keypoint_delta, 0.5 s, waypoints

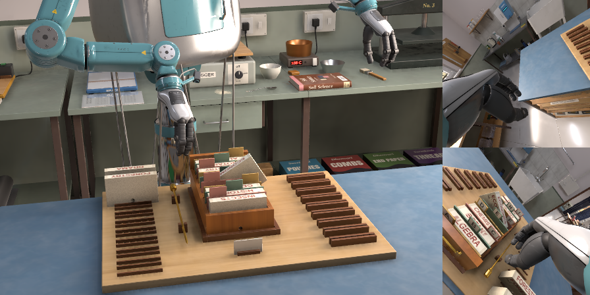R -109 536 1416, -6 100 -1, 33 1 -94, 25, tips 15 27 125, 20 67 125, 4 66 125. L 424 409 1728, 0 100 0, -63 0 78, 29, tips 15 -25 124, 21 -69 125, 4 -69 125. Base. Camera 690, -1 36 93, 100 3 0

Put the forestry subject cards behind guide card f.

R371523480520502505507501501t500500500i500500500m500500500 L500500500500500500500500500t500500500i500500500m500500500 B500500500
